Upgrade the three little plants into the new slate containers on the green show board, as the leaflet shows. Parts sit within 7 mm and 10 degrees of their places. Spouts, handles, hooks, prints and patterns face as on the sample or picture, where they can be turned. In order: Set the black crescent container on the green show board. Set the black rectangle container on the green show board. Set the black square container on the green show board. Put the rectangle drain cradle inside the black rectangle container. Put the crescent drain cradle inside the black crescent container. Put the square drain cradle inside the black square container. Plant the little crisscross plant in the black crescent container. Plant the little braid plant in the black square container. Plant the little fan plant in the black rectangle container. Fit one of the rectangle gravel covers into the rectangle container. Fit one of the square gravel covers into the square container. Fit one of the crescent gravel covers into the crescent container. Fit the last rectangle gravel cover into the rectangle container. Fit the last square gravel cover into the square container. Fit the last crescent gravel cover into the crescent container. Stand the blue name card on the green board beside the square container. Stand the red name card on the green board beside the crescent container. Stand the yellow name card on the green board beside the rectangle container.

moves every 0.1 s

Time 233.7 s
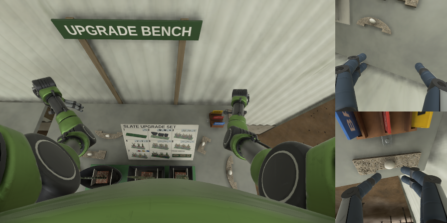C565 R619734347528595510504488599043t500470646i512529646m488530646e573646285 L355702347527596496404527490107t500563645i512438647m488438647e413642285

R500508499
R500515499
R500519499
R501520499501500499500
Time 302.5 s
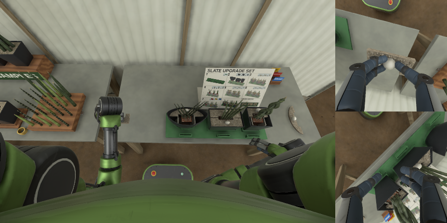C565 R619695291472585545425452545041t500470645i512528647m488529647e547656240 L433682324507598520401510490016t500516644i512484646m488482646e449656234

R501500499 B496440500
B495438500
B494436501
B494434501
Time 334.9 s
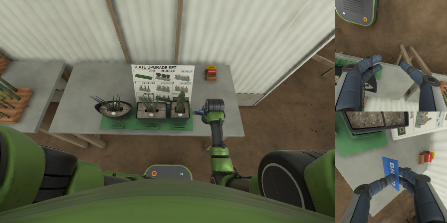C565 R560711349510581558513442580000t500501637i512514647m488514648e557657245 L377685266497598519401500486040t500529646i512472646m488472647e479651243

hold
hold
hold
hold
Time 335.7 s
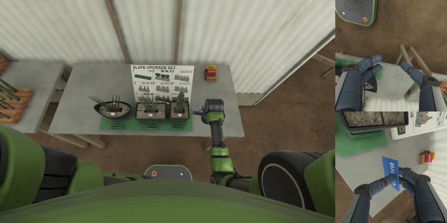C565 R559711348510581557513442580000t500501637i512514647m488514648e556657244 L376685266497598519401499486040t500529646i512472646m488472647e477651242

R497500492500499500500
R493501482499498500500
R488502473498497500500
R480504461498496499500
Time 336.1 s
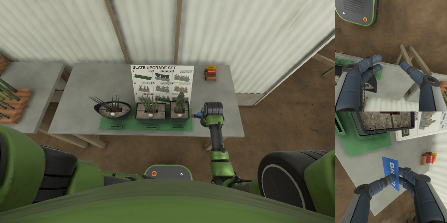C565 R557712344509582557512443581000t500501637i512514647m488514648e556656240 L376685266497598519401499486040t500529646i512472646m488472647e477651242

R471506453497495499500
R457510455497493500500
R444514464498493501500
R434518481499493501500
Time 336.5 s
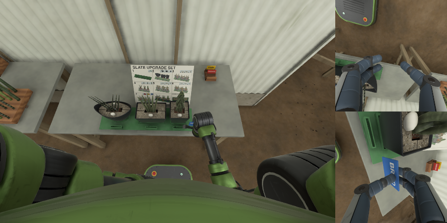C565 R541716329505584555505445583000t500501637i512514647m488514648e559655230 L376685266497598519401499486040t500529646i512472646m488472647e477651242

R432521496501495501500
R440524507501496502500
R453526511
R471523509
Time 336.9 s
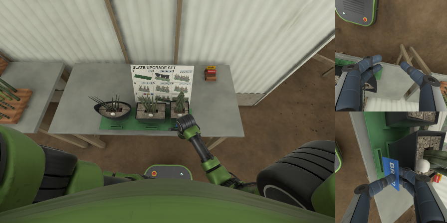C565 R522724330502583556502444583000t500501637i512514647m488514648e561656236 L376685266497598519401499486040t500529646i512472646m488472647e477651242

R486518506
R496511502
hold
hold
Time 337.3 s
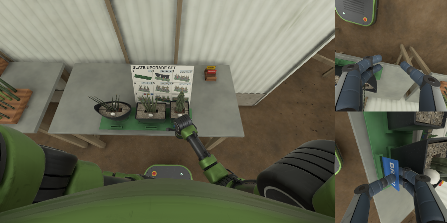C565 R520728331501583555502445583000t500501637i512514647m488514648e559656240 L376685266497598519401499486040t500529646i512472646m488472647e477651242

hold
hold
R500501500501500499500
R500504500
R501508499502500499500
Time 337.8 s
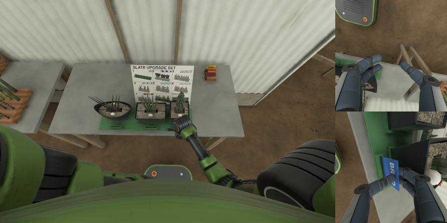C565 R520729331502583556502444583000t500501637i512514647m488514648e559656240 L376685266497598519401499486040t500529646i512472646m488472647e477651242

R501511499
R501513499
R501513499
R500512499
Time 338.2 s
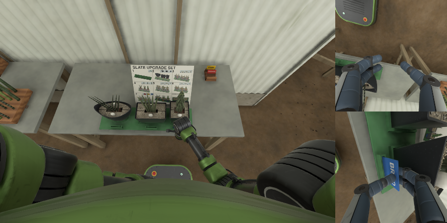C565 R520733331502582557502443582000t500501637i512514647m488514648e559656240 L376685266497598519401499486040t500529646i512472646m488472647e477651242

R500510499
R500508499
R500505499
R500503499
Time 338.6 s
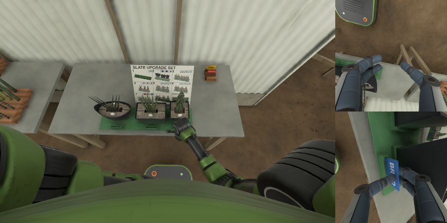C565 R520736331502582557502443582000t500501637i512514647m488514648e559656241 L376685266497598519401499486040t500529646i512472646m488472647e477651242

hold
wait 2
R501499499t500503499i500499499m500499499
R501498499t500501500i500499500m500499500
R500496499t500499500i500501500m500501500
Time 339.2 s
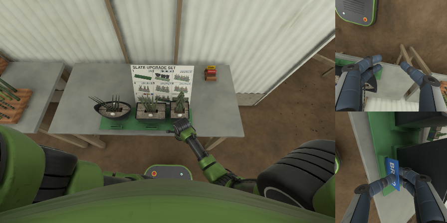C565 R520736331502582557502443582000t500502637i512515647m488515648e559656241 L376685266497598519401499486040t500529646i512472646m488472647e477651242

R499492499t500497500i500502500m500502500
R499485498t500496501i500503500m500503500
R503478496t500495501i500504500m500504500
R517478492501500500500t500487505i500506499m500506499
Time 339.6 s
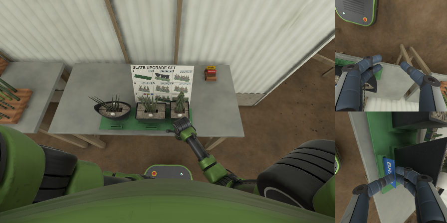C565 R520732331502582557502443582003t500498637i512518648m488518648e560656239 L376685266497598519401499486040t500529646i512472646m488472647e477651242

R535482489501501501500t500485506i500504499
R553490489501502501500t500486506m500503499
R562495494501502501500t500490504m500501500
R564497509t500494502
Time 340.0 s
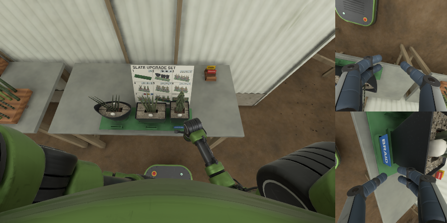C565 R535727328502582558504442582023t500482644i512522647m488522647e561655230 L376685266497598519401499486040t500529646i512472646m488472647e477651242

R559497526t500496501
R551495543499500499500
R543493552498499499500
R535492552
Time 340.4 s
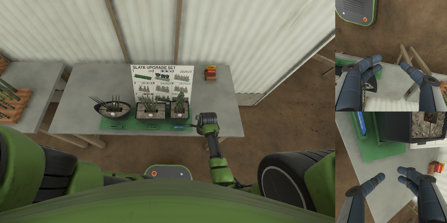C565 R552726337501582558504442582027t500478645i512522647m488522647e556656237 L376685266497598519401499486040t500529646i512472646m488472647e477651242

R527493545499498500500
R519494532
R512495521499499500500
hold
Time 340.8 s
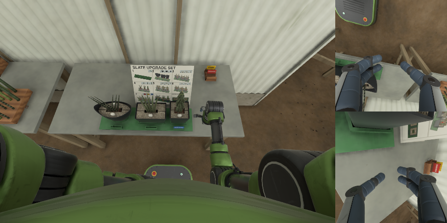C565 R561724352500583556502444583027t500478645i512522647m488522647e556657249 L376685266497598519401499486040t500529646i512472646m488472647e477651242

R502498503
hold
hold
hold
hold
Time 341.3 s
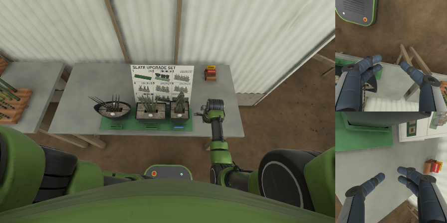C565 R562724353500583556502445583027t500478645i512522647m488522647e557656251 L376685266497598519401499486040t500529646i512472646m488472647e477651242

B505499500
B514496500
B525493500
B534491500
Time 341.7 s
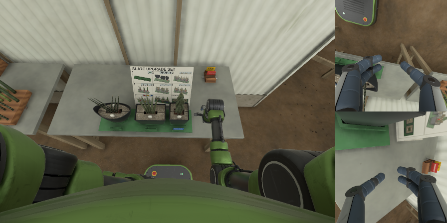C565 R562723354500583556502444583027t500478645i512522647m488522647e558657255 L376685267497598519401500486040t500529646i512472646m488472647e479651246

B543489500
B550487500
B555485500
B558484500
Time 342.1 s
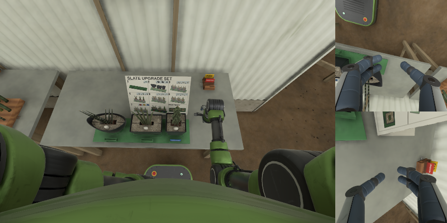C565 R562724353500583556502444583027t500478645i512522647m488522647e558656255 L376685266497598519401499486040t500529646i512472646m488472647e478651245

B559484500
B559484500
B557484500
B554485501
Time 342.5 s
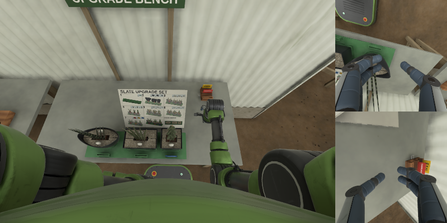C565 R561724353500583555502445583027t500478645i512522647m488522647e556656251 L376685266497598518401499486040t500529646i512472646m488472647e477651242

B548487501
B541489500
B532492500
B523494500
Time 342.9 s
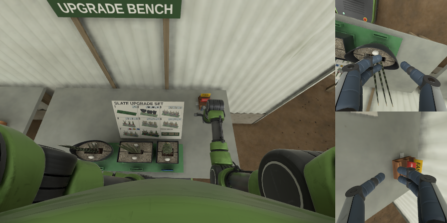C565 R561724352500583555502445583027t500478645i512522647m488522647e556656249 L376685265497598518401499486040t500529646i512472646m488472647e477651240

B512497500
hold
hold
hold
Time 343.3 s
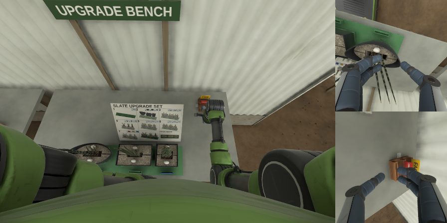C565 R561724352500583555502445583027t500478645i512522647m488522647e556656249 L376685265497598518401499486040t500529646i512472646m488472647e477651241

hold
hold
hold
hold
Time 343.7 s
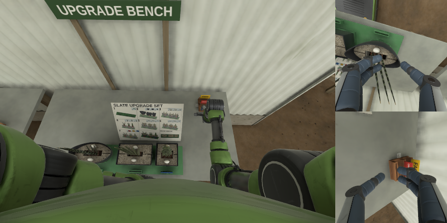C565 R561724353500583556502444583027t500478645i512522647m488522647e556656251 L376685266497598519401499486040t500529646i512472646m488472647e477651242

hold
hold
R501499501
R503499507
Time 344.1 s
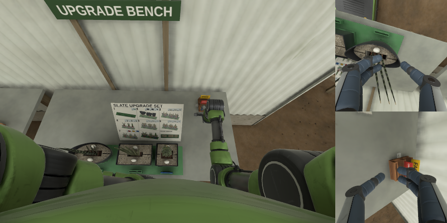C565 R562724353500583556502444583027t500478645i512522647m488522647e556656251 L376685266497598519401499486040t500529646i512472646m488472647e477651242

R506499516
R510499525
R515498539
R520499549500501499500
